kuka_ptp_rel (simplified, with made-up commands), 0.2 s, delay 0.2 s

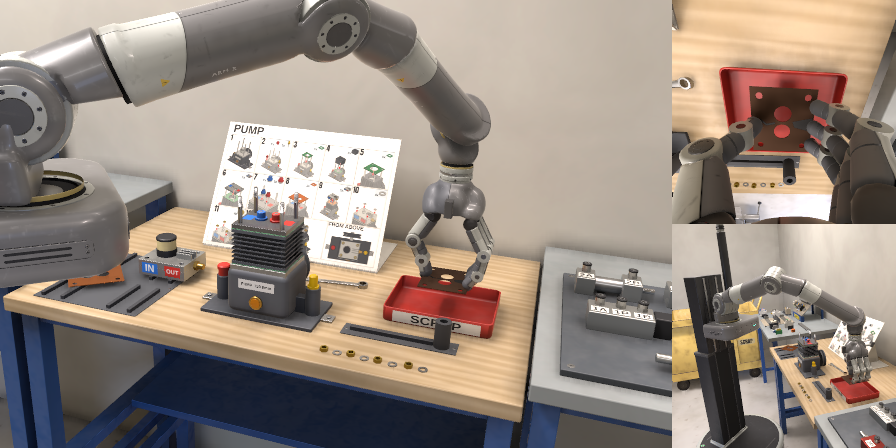R joints 9 67 31 64 -54 67 50, 761 84 866, 2 -1 -100, 72 -69 2, 61, tips 0 -42 176, 30 42 178, 0 42 178, -30 42 178. Torso joints 822. Base. Camera 46 -879 1354, 42 85 -33, 90 -43 4

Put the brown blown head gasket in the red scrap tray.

PTP_REL {A1 0.25, A2 2.34, A3 0.73, A4 -1.00, A5 -1.58, A6 -0.88, A7 0.87}
GRIP(46.0)
